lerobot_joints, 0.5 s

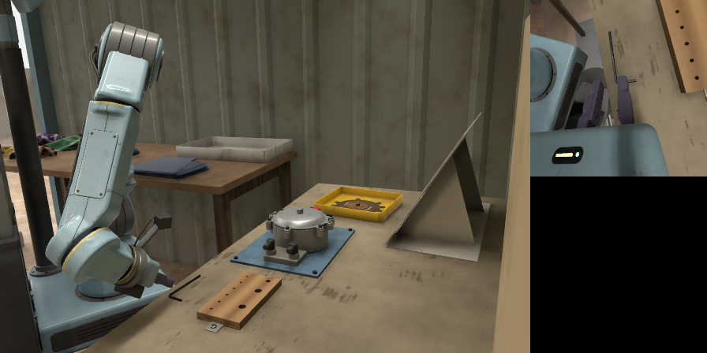R joints 73 30 -39 134 20 93 -25, 103 -284 40, 69 34 -64, 45 -90 1, 22. Torso joints 389. Base. Camera -103 -985 405, 51 83 -24, 85 -53 -4
{"j1.pos": 73.1, "j2.pos": 30.4, "j3.pos": -38.6, "j4.pos": 133.6, "j5.pos": 20.1, "j6.pos": 93.3, "j7.pos": -24.7, "grip.pos": 30, "t1.pos": 388.9, "forward.pos": 0.0, "left.pos": 0.0, "turn_left.pos": 0.0}

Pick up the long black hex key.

{"j1.pos": 70.5, "j2.pos": 32.8, "j3.pos": -37.8, "j4.pos": 137.1, "j5.pos": 26.8, "j6.pos": 88.9, "j7.pos": -26.1, "grip.pos": 30, "t1.pos": 388.9, "forward.pos": -0.1, "left.pos": -0.1, "turn_left.pos": 0.0}
